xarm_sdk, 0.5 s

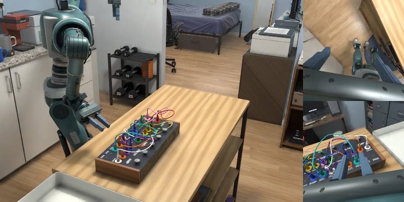R 140 -553 951, 59 -73 -36, -78 -63 0, 28. L 331 252 1266, 0 0 -100, 0 -100 0, 110. Base. Camera 17 -1799 1621, 23 88 -41, 97 -25 1
right.set_servo_cartesian([140.0, -553.4, 951.0, 179.6, -69.1, -50.6])
right.set_gripper_position(213)
left.set_servo_cartesian([330.9, 251.7, 1266.0, -180.0, 0.0, 0.1])
left.set_gripper_position(850)
base.move(0.0, 0.0, 0.0)

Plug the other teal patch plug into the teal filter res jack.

right.set_servo_cartesian([147.8, -528.2, 990.4, 180.8, -53.5, -34.9])
left.set_servo_cartesian([330.9, 252.2, 1265.8, -180.0, 0.0, 0.1])
